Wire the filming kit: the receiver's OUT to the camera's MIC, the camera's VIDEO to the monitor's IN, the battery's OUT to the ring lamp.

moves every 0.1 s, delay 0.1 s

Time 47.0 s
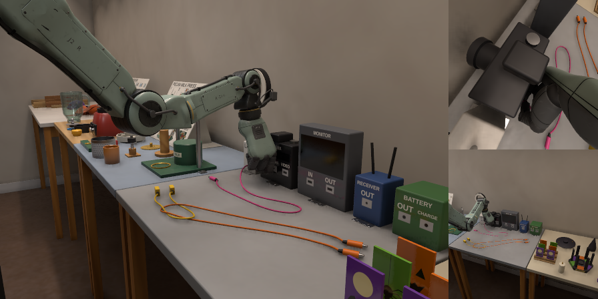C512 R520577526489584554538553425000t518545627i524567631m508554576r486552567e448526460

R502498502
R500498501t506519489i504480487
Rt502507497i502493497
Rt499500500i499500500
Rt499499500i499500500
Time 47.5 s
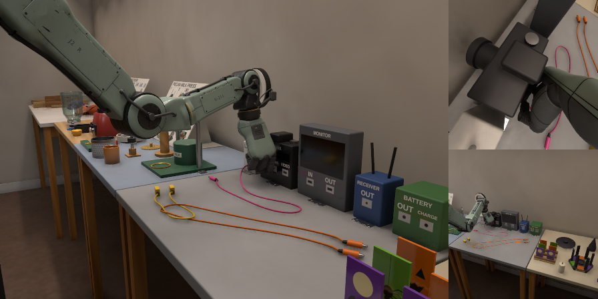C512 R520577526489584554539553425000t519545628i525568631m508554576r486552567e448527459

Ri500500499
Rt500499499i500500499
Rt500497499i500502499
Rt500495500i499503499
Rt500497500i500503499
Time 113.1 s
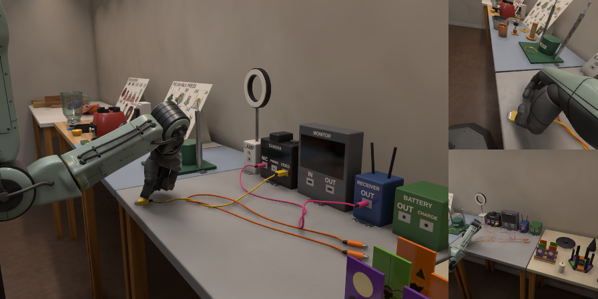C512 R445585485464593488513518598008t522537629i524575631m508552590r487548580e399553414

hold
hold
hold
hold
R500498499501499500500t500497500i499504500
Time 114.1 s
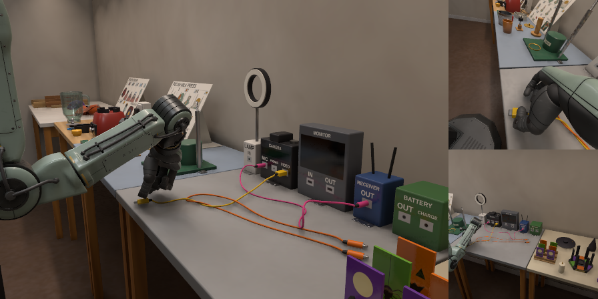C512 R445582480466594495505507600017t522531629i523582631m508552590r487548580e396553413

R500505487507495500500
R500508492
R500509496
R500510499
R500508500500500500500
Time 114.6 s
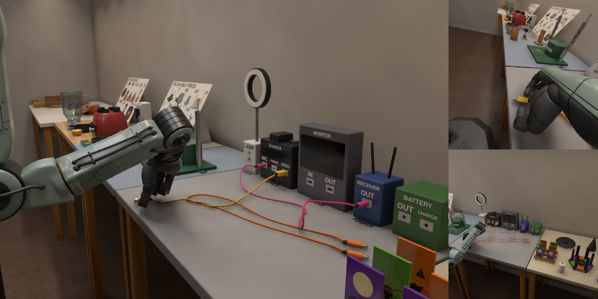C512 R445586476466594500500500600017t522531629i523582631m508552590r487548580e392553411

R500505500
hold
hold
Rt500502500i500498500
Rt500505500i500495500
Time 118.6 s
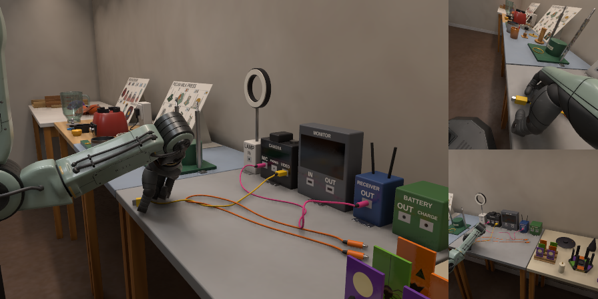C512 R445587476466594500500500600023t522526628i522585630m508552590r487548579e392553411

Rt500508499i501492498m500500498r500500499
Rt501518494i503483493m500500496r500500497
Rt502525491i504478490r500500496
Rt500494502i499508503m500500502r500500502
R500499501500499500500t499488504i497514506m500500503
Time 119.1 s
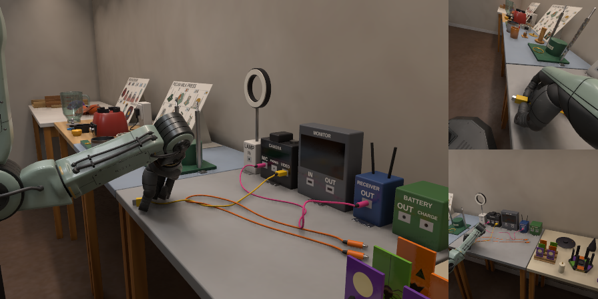C512 R445588476466594500500500600001t523541625i525570625m508552586r487548576e392553411

R499498503500498500500t499486505i497515506r500500503
R499496505500497500500t499495501i499504501m500500501
R498495506500495500500t500499500i500501500
R498495507500494500500t500501500i500499500
R497495507500495501500i500499500
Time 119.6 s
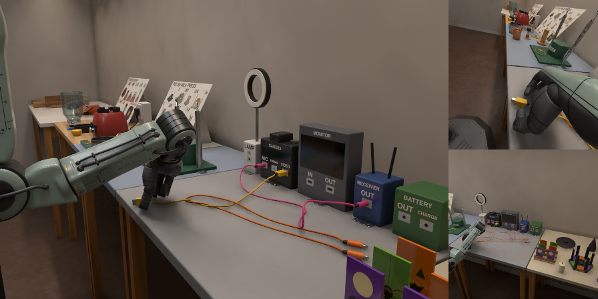C512 R444586478466594498494500600020t522529629i522584631m508552589r487548580e396553413

R497496507500496501500
R497496508500497500500
R498497506500498500500
R499498503501498500500
R500499500501498500500
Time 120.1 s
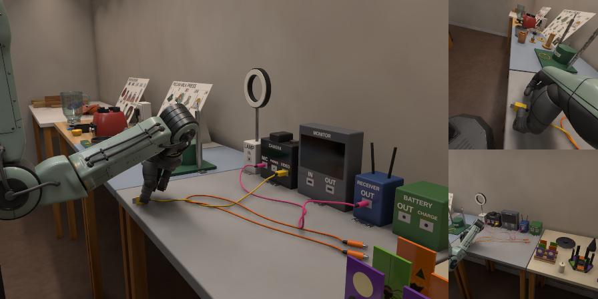C512 R443584482466594495487500599019t522529629i523583631m508552589r487548580e398553414

R501499497
R501499496
hold
hold
hold
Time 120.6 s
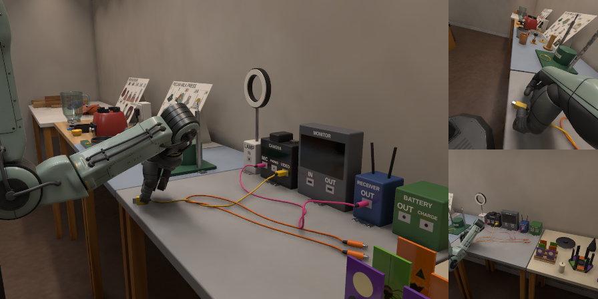C512 R443584481466594495486500599019t522529629i523583631m508552589r487548580e398553414

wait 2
R500496497t500503500i500496500
R500492494500499500500t501505500i501495500
R501494492
R502497490i500498500
R502500491i500499500
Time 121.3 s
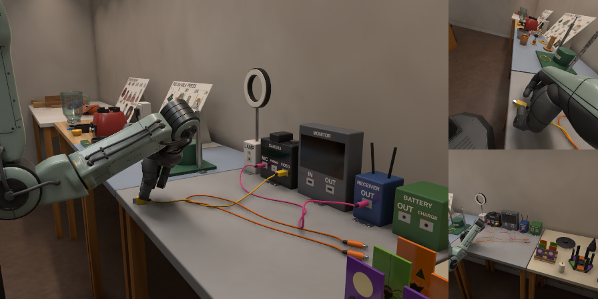C512 R443581477466594495485500599012t523534629i523579631m508552589r487548580e398553414

R501502493t500503498i501494498m500500499r500500499
R501504496t499499500i500499500m500501500r499500500
R500504499t499500500m500500501r500500501
Rm500500501r500500501
R500501501
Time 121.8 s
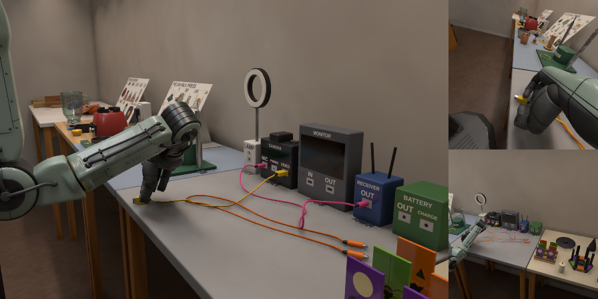C512 R444582476466594495485500599010t522535629i524576630m508552590r486548580e397553414

R499502503i499502501
R498502505
R498502506i499503502
R499503505i499504502
R499505505
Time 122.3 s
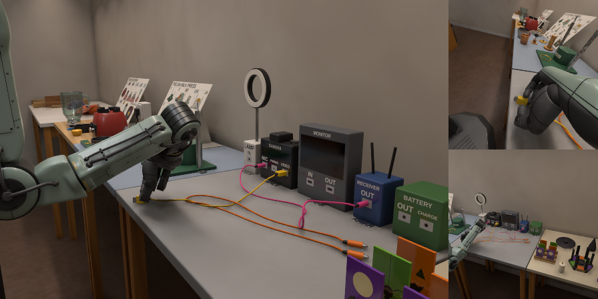C512 R443583478466594495485500599010t522535629i524577629m508552590r486548580e398553414

R499506504
R499507503
R499505504
R499504504i500498500
R500504503i500498499
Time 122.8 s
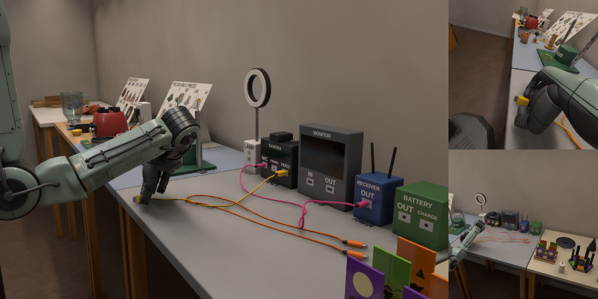C512 R443585480466594495485500599012t522535629i523579631m508552590r486548580e398553414

R500505502
R500504501
R499504501
R499503501
hold
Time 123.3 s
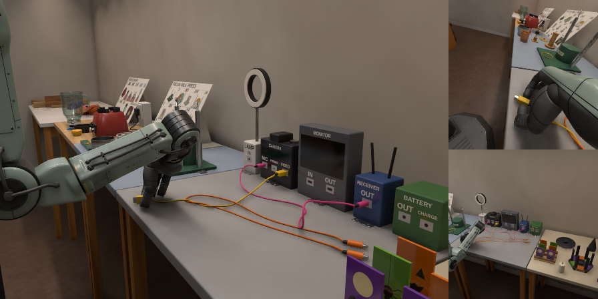C512 R442587481466594495485500599011t522535628i523578630m508552590r486548580e398553414

Ri500498500
Rt500504500i500495500
hold
R500501500i500495500
Ri501495500
Rt500502500i501495500
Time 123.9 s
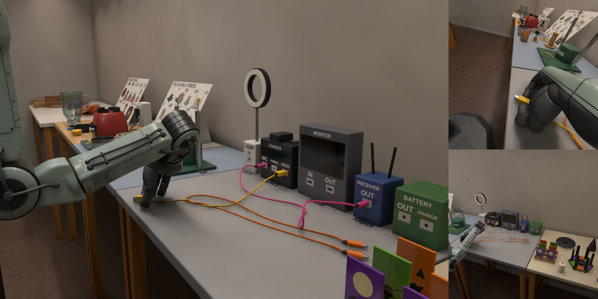C512 R443588481466594495485500599005t522539628i524572631m508552590r486548580e398553414

Ri501495500
Rt500503501i500495500
Rt500503499i500496498m500500499r500500499
Rt502514493i503487491m500500496r500500497
Rt503523487i505479485r500500496
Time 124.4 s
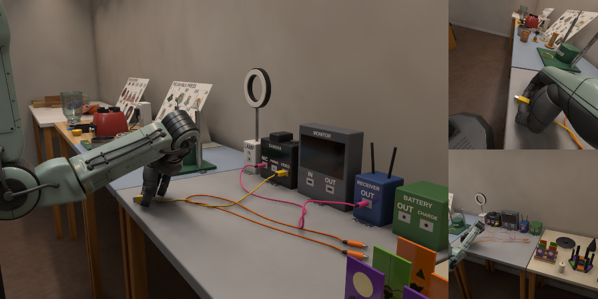C512 R443588481466594495485500599000t523541628i526567630m508552588r486548579e398553414

Rt503523487i503479485m500500496r500500496
Rt503520490i501480488m500500496r500500496
Rt504517492i503483489m500500496r500500497
Rt505520490i504480487m500500496r500501497
Rt505522488i505478485m500500496r500501497
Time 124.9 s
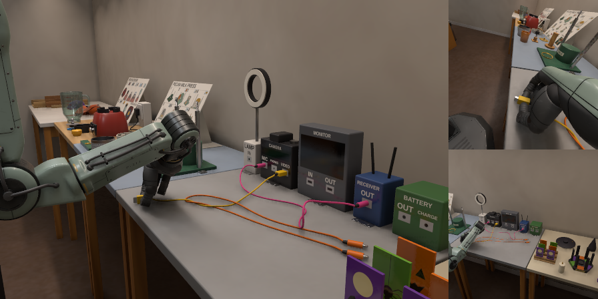C512 R442587481466594495485500599000t521542628i524567631m508553581r486549573e398553414

Rt506525486i506476483m500500496r500501497
Rt506526485i506475481m500500497r500501497
R501500500499504500500m500501497r500501497
R502497502499510500500r500501498
R503495506500517500500t506524486i506476482r500501498
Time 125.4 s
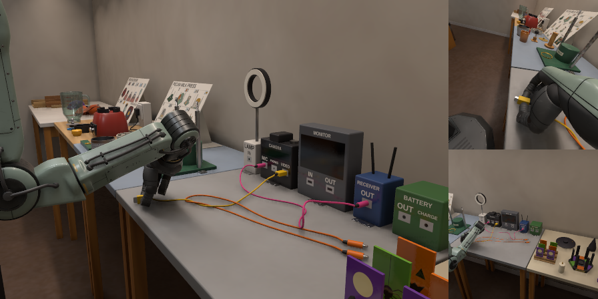C512 R443587481466594497492501600000t521542628i525567631m508553576r486551568e396553413

R505494511501523500500t505520489i504479486m500501498r500501498
R507494517500527500500t505516492i504483489m500501497r500501498
R509496523500529500500m500501499r500501499
R511498524500530499500t505518490i504481487
R513499523500529499500t505521488i505479485m500500501r500500501
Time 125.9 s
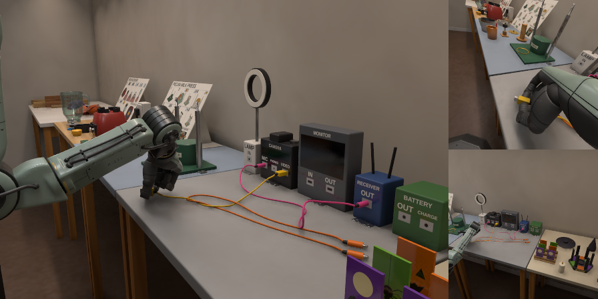C512 R447585490467594511536501593000t521542628i524567631m508555574r486552566e389552407

R515499521501529499500t505524486i505477483m500499501
R516500519501529499500t506526485i506475481
R514503516501524499500m500500501
R513506514501518499500
R510506510500511499500
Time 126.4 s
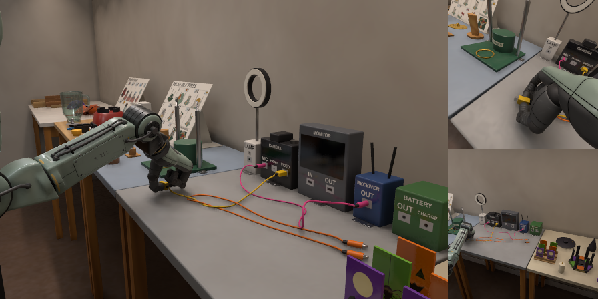C512 R455585501477594526576501565000t521542628i525567631m508554575r486552567e389552405

R505506506t505523486i505477483
Rt502511495i502489494
R501501501t500499500i500499500
Ri500501500
R500501500t500499500
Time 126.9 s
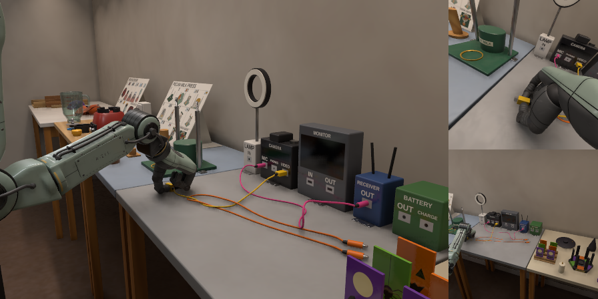C512 R457587504479594527580500560002t521540628i525568632m508554576r486552567e390552405

Rt500499500i500502500
Rt500498500i499502500
Rt501494501i499507500m500499502r500499502
Rt501491501i498511499m500499506r500498506
Ri499511499m500500507r500499506
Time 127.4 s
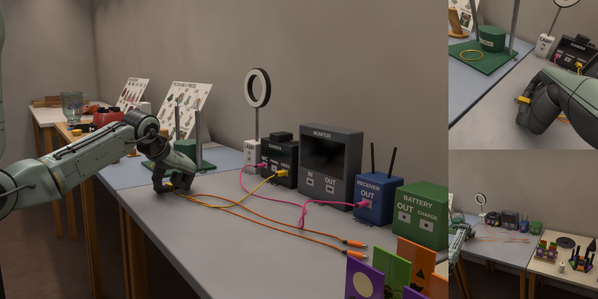C512 R457587504480594527580500560010t522535628i524575631m508553578r486551570e390552405

Rt501494500m500500507r500499507
R500497500499501502500t501500501i500499500m500499509r500498508
R500493500496501505500t501504499i501496499m500499506r500498505
R500487500493500508500t501512496i502489496m500499500r500500499
R499483499491500512500t499500500i500500501m500500499r500500499
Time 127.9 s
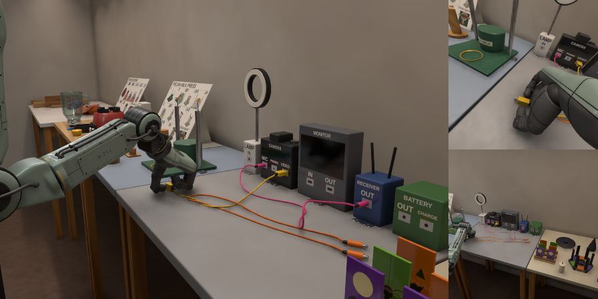C512 R457585503475594523581507559012t523534628i524578629m508552589r486548579e393553409

R498484498492500512500t499500502i499502502m500500501r500500502
R497488498494499509500t500503499i500495499m500500501r500500501
R497493498496499505500t500498500i500500501r500500501
R499497499498500502500t500499501i500502501m500500501r500500501
hold
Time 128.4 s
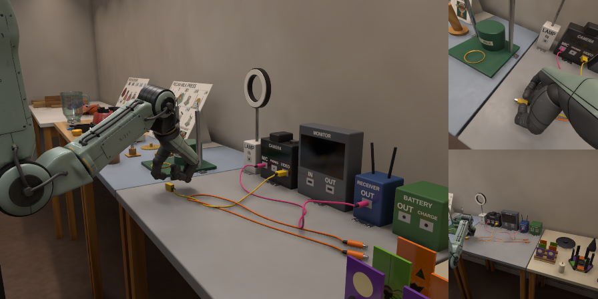C512 R455579502460591513578526557008t522536627i524574630m508552588r486549579e400553417

Rt500500501
hold
hold
R498502497500494500500
R497505494500489500500
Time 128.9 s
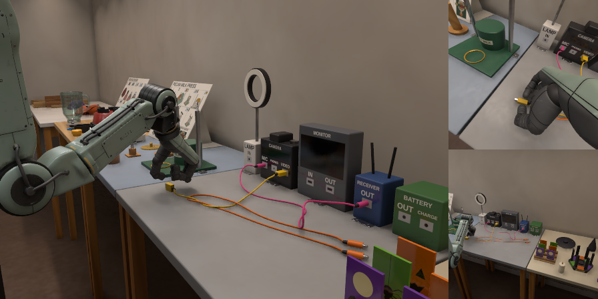C512 R455580501459591511574526562009t522536629i524577631m508552589r486549580e401553417

R498505495500492500500
R500504497500497500500
R500503499
hold
R501501501
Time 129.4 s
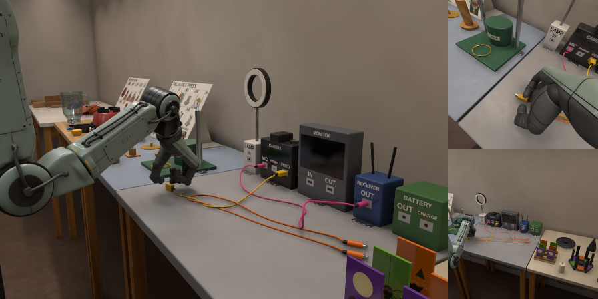C512 R454581500459591509571526565009t522536629i524576630m508552589r486549580e400553417

R502501502i499501501
R502501503
R502502503
R502502502
R502502502i499502501
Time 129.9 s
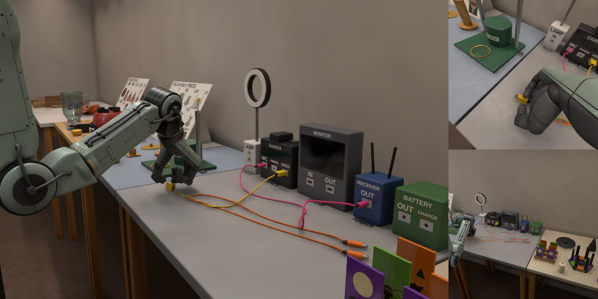C512 R456581501459591509571526565009t522536629i524576630m508552589r486549580e402553418

hold
hold
Ri499503501
hold
hold
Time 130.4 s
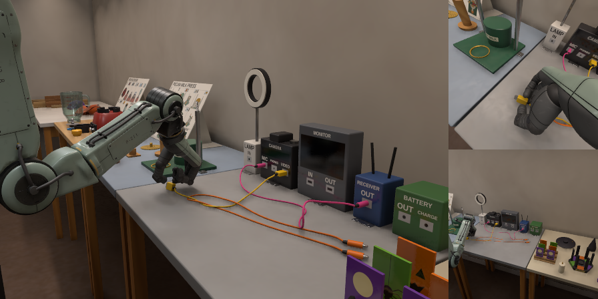C512 R456581502459591509571526565010t522536629i523577630m508552589r486549580e402553418

hold
Ri499502502
R500501500501500500500t500502500i500500501
R500502500504500495500t500502499i500499500
R500503500508500491500t501509496i502492497m500500497r500500497
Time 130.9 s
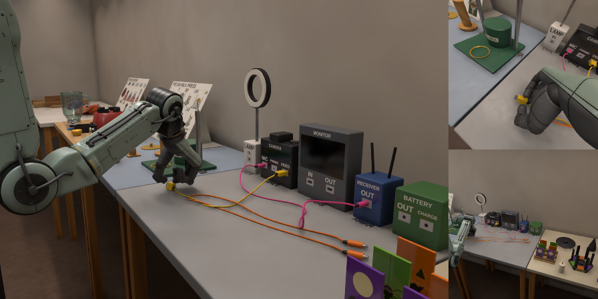C512 R456582502462592511572522566008t522537629i524576630m508552589r486549580e400553417

R500502500511500489500t502517492i503485493m500499496r500500496
R500502500512500488500t502518491i503483491m500500496
R501501501511500489500t502517492i503485492m500500496r500500497
R501501501510500490500t499490505i499505506m500501504r500500503
R501501501508501491500t499493505i499502506r500500504
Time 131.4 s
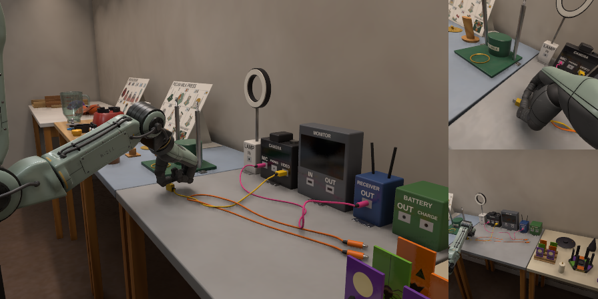C512 R458583503483594531573491568000t523546626i525566628m508552587r486548577e389552405

R501501501506501493500t499497504i499501505
R500501501504500496500t499503502i500497501
R500502501501500499500t499504501i500496500
R502503502498500503500t499503501
R503502503495500506500t500501500i501498499
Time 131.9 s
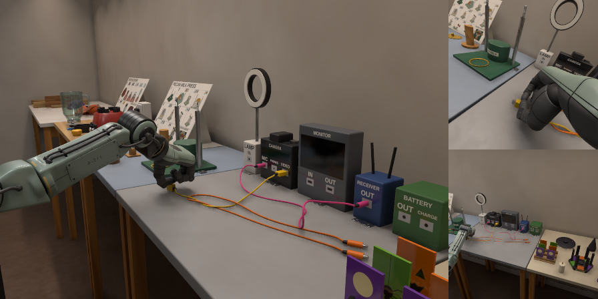C512 R458582504486593534573486567000t523548628i525564631m508552589r486549579e386552403

R504503504494500506500t501509496i502489494m500500498r500500498
R504503504494500506500t503518489i504481487m500499496r500500496
R504503504495500505500t504524484i506476481
R505504504496500504500m500500496r500500497
R504504504t504524484i505477482m500500496r500500497
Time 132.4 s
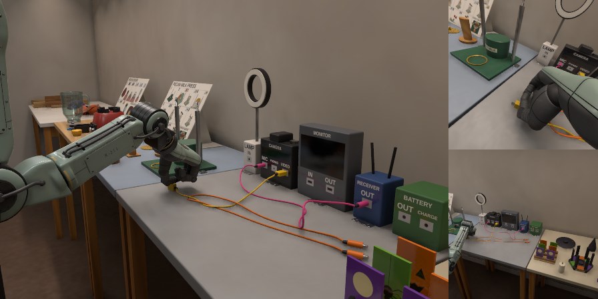C512 R460583506478594526574499568000t523549627i525562630m508552585r486549575e394553410

R503505503m500500496r500500497
R502506503m500500496r500501497
R502507502t504522485i505479484m500500496r500501497
Rt503518488i504483487m500500496r500501497
Rt502514492i503487491m500500497r500501497
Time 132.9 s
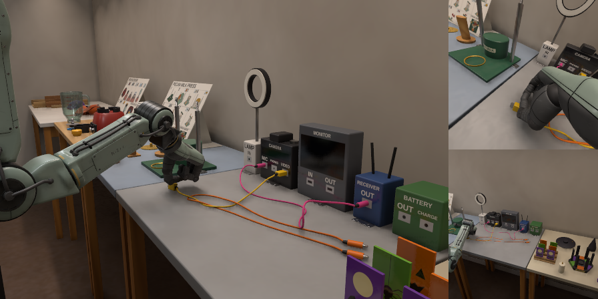C512 R462583507477594525574499568000t523549627i525562629m508552578r486550570e395553412

Rt501509494i502491494m500500497r500501497
Rt501504497i502496497m500501497r500501497
R499507499t500499500i501500500m500501497r500501497
Rt500501499i501499499m500502499r500501498
Rt501510494i502489493m500501502r500500502
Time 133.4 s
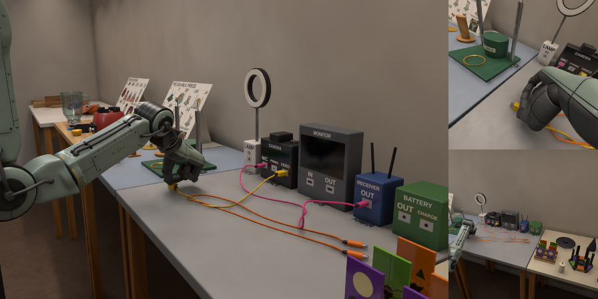C512 R462583507477594525574500568000t524549625i526563629m509554574r486552566e395553412

R499503500499500501500t502518487i504481485m500500503
R500501500498500503500t503519487i506481485r500500502
R501501502494500507500t502518488i505484488m500501499r500501499
R503502503491500510500t502513491i505487491m500501497r500501497
R504502504489500512500t501509493i503490493
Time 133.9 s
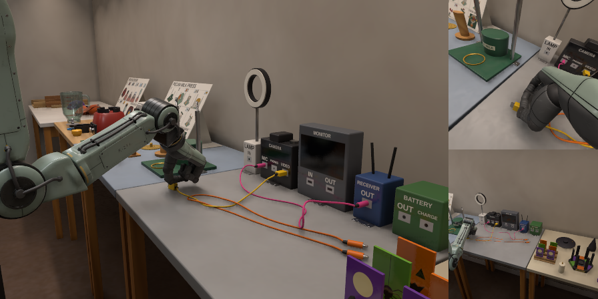C512 R462583507466593516573515567000t523549625i526562628m509555574r486552566e401553417

R504502504488500512500t500505496i503495496m500501497r500501497
R504501503492500508500t499500499i502499500m500501497
R503500503t499496501i501504502m500501497r500501498
R503499503501500499500t499493502i498506503m500500501r500501500
R503500503503500496500t499492503i498508503m499497519r500496516
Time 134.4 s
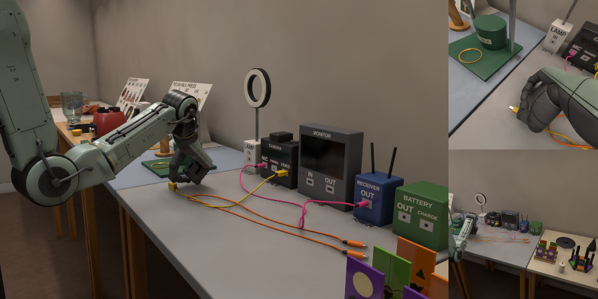C512 R463584509458590508571527565000t522545625i527566629m509555571r486552564e409552425

R503501502505500495500t499496503i498503502
R502501502506500494500
R502501502507500492500t500501501
R501501502508500491500t500503500i500498500
R501502501508500492500i500498500
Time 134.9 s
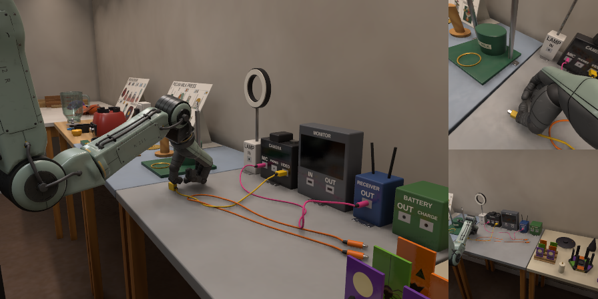C512 R465584510470594519573510567000t522542628i525569631m508552590r486548580e403553419

R500503500507500493500t500502501i500498500
R500504500505500495500t500502501i500498500
Rt500502501i500498500
Rt499502501
Rt499503501
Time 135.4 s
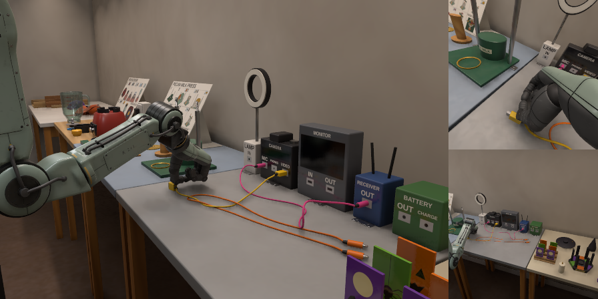C512 R466584511477594525574500568000t523546628i525566631m508552590r486548580e400553416

hold
Rt499499500i500502500
Rt501509495i502492494m500500498r500500498
Rt501514492i502488491m500500497r500500497
R499502500t501508495i501494495r500500498
